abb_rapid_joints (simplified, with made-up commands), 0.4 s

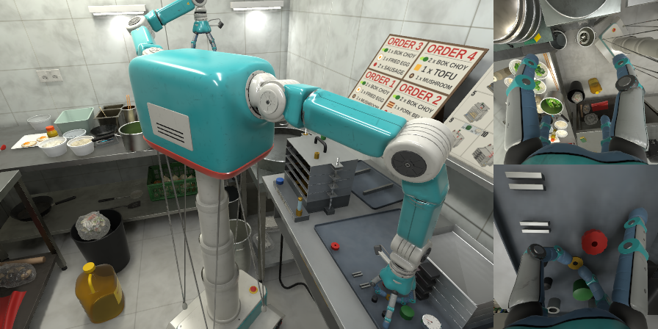R joints -11 89 -66 87 100 -14 66, 74 -639 5, 1 0 -100, 17 -98 0, 16, tips 0 -16 111, 89 0 115, 0 14 111, -91 0 113. L joints 84 88 -53 99 -71 112 -54, 396 416 536, 0 0 -100, 0 -100 0, 126, tips 0 73 123, 73 0 123, 0 -73 123, -73 0 123. Torso joints 659. Base. Camera -541 -649 746, 65 56 -52, 65 -76 -2
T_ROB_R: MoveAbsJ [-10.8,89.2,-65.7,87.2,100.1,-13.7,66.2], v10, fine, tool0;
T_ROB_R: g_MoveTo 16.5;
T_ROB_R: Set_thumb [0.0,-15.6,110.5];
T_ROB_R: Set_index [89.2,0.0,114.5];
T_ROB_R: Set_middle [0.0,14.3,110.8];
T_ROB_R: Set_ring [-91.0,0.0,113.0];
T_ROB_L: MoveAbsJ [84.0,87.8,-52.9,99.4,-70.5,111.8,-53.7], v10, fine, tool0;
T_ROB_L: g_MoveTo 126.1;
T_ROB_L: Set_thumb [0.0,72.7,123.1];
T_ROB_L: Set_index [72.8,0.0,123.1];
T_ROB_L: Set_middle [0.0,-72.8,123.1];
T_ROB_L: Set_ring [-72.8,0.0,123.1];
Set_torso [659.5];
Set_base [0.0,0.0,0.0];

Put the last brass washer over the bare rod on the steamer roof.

T_ROB_R: MoveAbsJ [-11.4,93.9,-65.5,92.1,99.8,-13.8,67.8], v80, fine, tool0;
T_ROB_R: g_MoveTo 1.5;
T_ROB_R: Set_thumb [0.0,-12.2,108.5];
T_ROB_R: Set_index [86.7,0.0,116.6];
T_ROB_R: Set_middle [0.0,9.6,108.1];
T_ROB_R: Set_ring [-86.3,0.0,116.2];
T_ROB_L: MoveAbsJ [84.0,87.8,-53.0,99.4,-70.5,111.8,-53.7], v10, fine, tool0;
Set_base [0.0,-0.1,0.0];
